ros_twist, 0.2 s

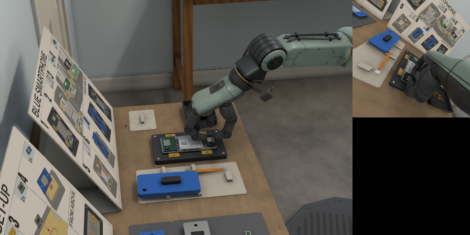R 479 270 22, 3 1 -100, 97 23 3, 6, tips 22 38 129, 24 72 131, 8 53 78, -13 50 70. Base. Camera 336 1304 756, 18 -82 -54, -98 -20 -2

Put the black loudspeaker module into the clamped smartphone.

twist: {linear: {x: 0.000, y: 0.000, z: -0.014}, angular: {x: 0.00, y: 0.00, z: 0.00}}
gripper: {position: 0.000}
thumb: {thumb_x: 0.000, thumb_y: 0.000, thumb_z: 0.000}
index: {index_x: 0.000, index_y: 0.000, index_z: 0.000}
middle: {middle_x: 0.000, middle_y: 0.000, middle_z: 0.000}
ring: {ring_x: 0.000, ring_y: 0.000, ring_z: 0.000}
cmd_vel: {linear: {x: 0.000, y: 0.000}, angular: {z: 0.00}}
